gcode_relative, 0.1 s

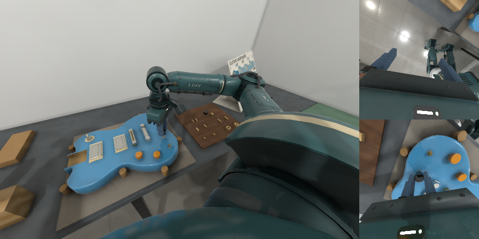R 395 -253 81, 1 0 -100, -45 89 0, 24. L 279 369 339, 0 0 -100, 0 -100 0, 110. Base. Head -43 39. Camera 91 -59 425, 56 -53 -63, -69 -73 0

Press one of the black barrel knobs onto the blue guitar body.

T1 G91 G1 X0.0 Y0.0 Z0.0 A0.0 B0.0 C0.0 S0.0
